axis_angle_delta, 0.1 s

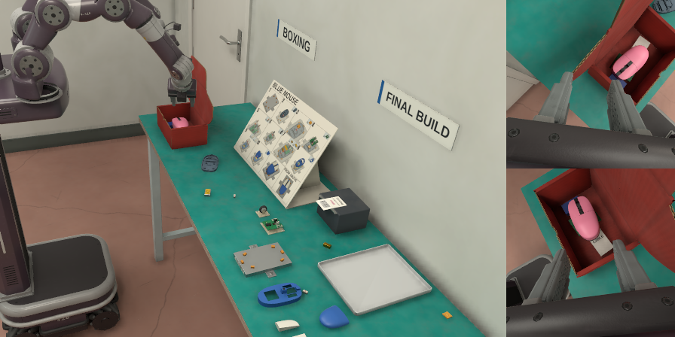R 528 -117 989, 19 58 -79, 94 -33 -2, 55. L 584 154 1021, 34 -49 -81, -83 -56 -1, 45. Base. Camera 84 -1668 1698, 37 77 -52, 92 -40 6

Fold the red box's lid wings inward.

right position: 2.6 -3.1 1.8; rotation: -0.39 0.16 -0.91 5.0; gripper: 5.2
left position: 2.0 0.0 0.8; rotation: 0.58 0.48 -0.66 3.8
